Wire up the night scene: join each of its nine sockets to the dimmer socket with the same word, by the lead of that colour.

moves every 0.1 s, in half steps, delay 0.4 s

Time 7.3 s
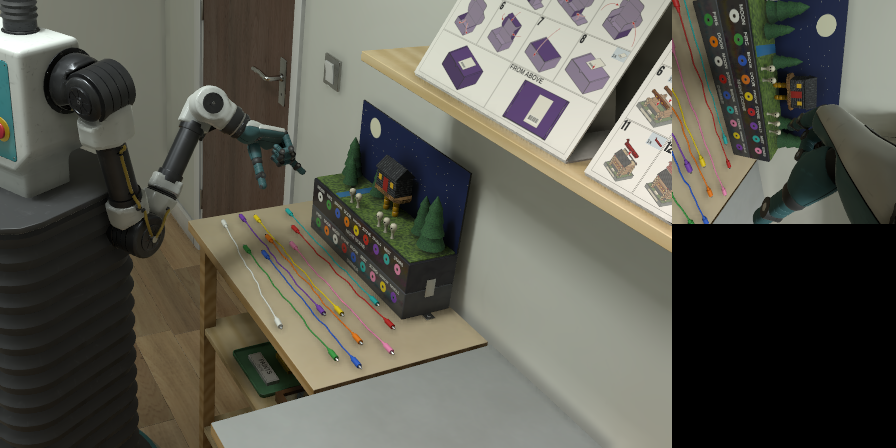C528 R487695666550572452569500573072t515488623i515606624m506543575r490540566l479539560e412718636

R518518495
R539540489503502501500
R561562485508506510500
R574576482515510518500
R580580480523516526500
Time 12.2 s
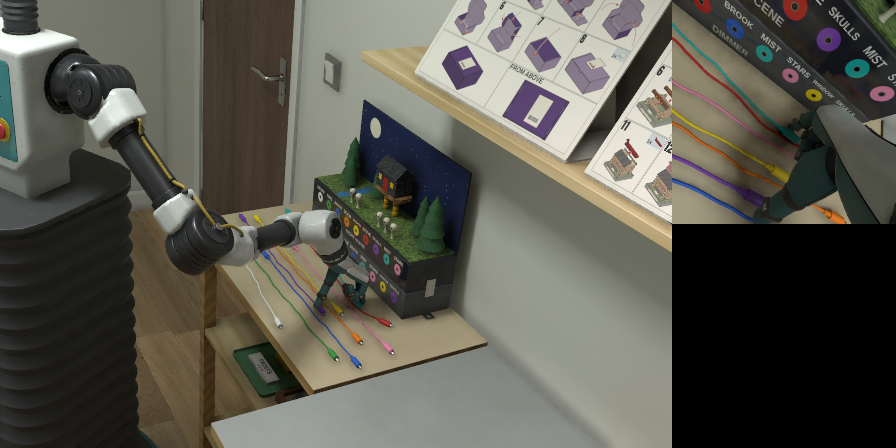C528 R524761645487599493588515545072t515488623i515606624m506543575r490540566l479539560e452691583

R507444506
R501474504
hold
hold
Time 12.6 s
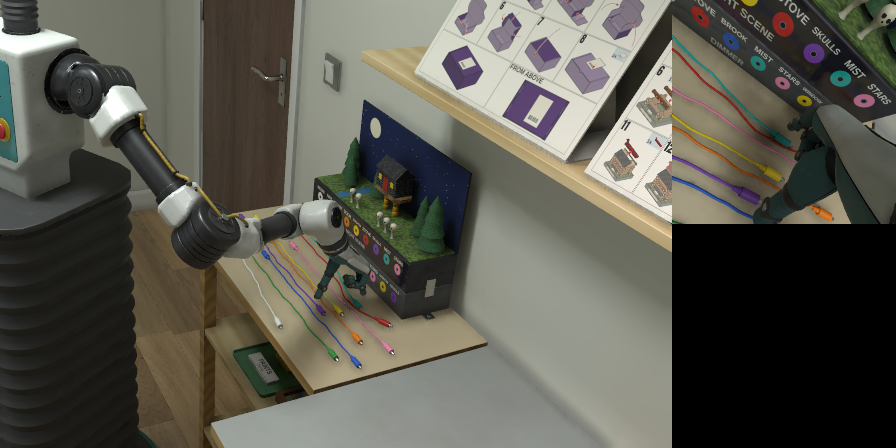C528 R524753646487599493588515545072t515488623i515605624m506543575r490540566l479539560e455685579

hold
hold
hold
hold
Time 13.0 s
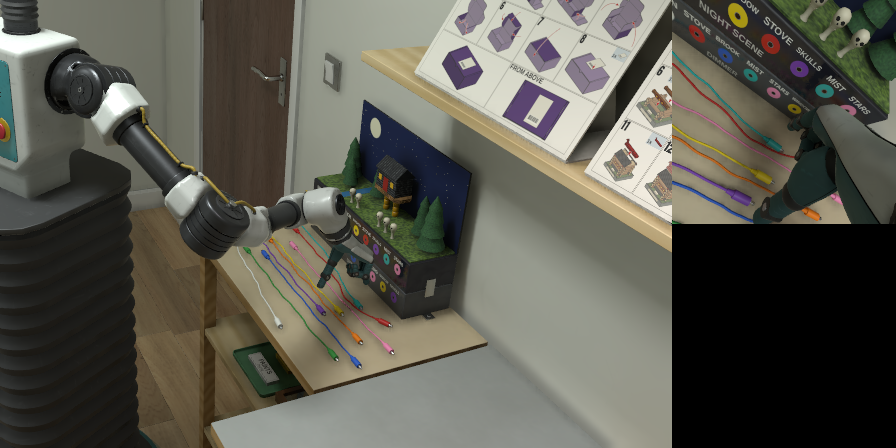C528 R525748646487599493588515545072t515488623i515605624m506543575r490540566l479539560e459678577

hold
hold
hold
R506498504t500503501i500497501
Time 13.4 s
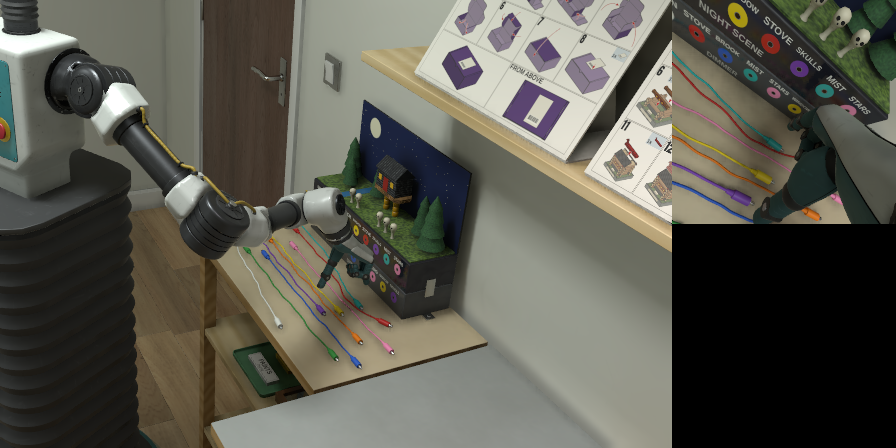C528 R525748646487599493588515545072t515488623i515605624m506543575r490540566l479539560e459678577

R512500508497500499500t500512501i500489501
R515502511491500493500t500511501i500489501
R513504512484500487500t500511499i500487496
R511504511481500484500t500509495i500487488
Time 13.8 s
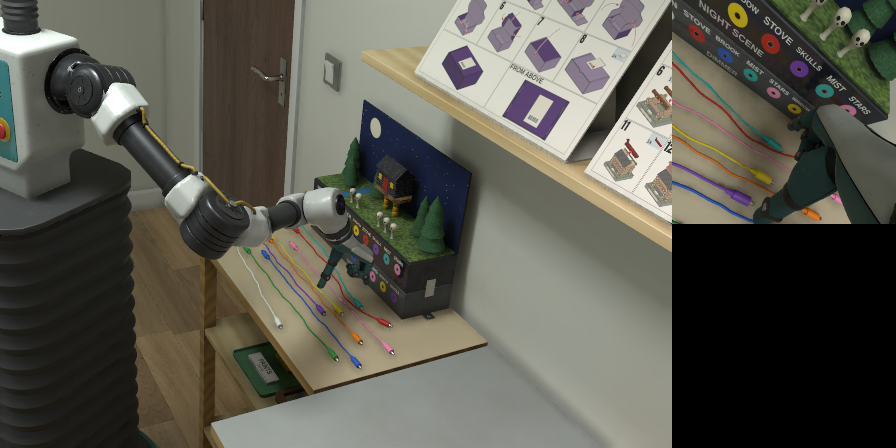C528 R525748646487599493588515545071t515488623i515605624m506543575r490540566l479539560e459678577

R511504511479500485500t500511489i501486483
R508502510479500485500t501512484i501490487
R507502508478500483500t501511487i501490494
R505504509478500483500t501512493i501490499
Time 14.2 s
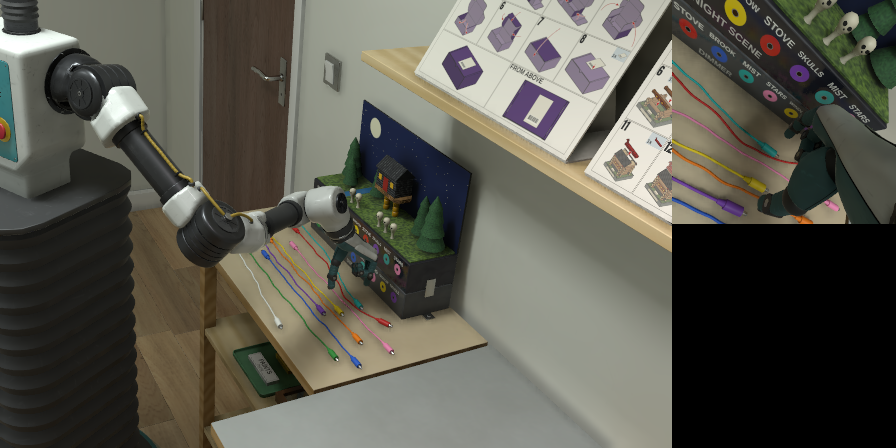C528 R529749648492599486589514544049t515502624i515588623m506543575r490540566l479539560e457686583

R505504509478500483500t501510498i501495500
R505504509478500483500t501509499i501495500
R505506507478500483500t500503498i501494497m500500499r500500499l500500499
R503506507479500485500t499498500i500497500m499500500r499500500l500501500
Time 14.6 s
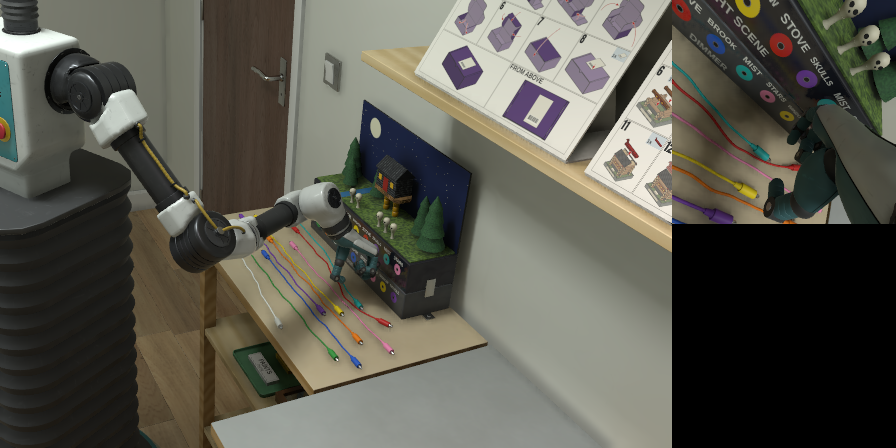C528 R531750649502596471590511543026t517517608i517573608m506543575r490540566l479539560e452697593

R503506507479500485500t500500501
R503508507478500483500t500502500
R502510506478500483500t501512496i502489496m500500498r500500498l500500498
R501510508479498485500t500502500i500501500m501500500r501500500l500499500
